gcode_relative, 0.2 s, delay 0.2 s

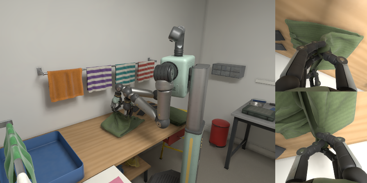R 594 37 921, 23 -2 -97, 47 88 9, 0, tips 0 2 140, 23 -3 142, 0 16 149, -23 -7 140. L 431 82 922, 13 -22 -97, 6 97 -22, 0, tips 0 3 140, 23 3 141, 0 -14 146, -23 -6 144. Base. Camera -259 1199 1550, 45 -84 -30, -88 -47 1

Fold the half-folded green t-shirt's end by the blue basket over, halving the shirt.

T1 G91 G1 X0.0 Y0.7 Z-0.2
T2 G91 G1 X0.2 Y0.3 Z-0.3
M100 (base) 0.1 -0.2 0.0
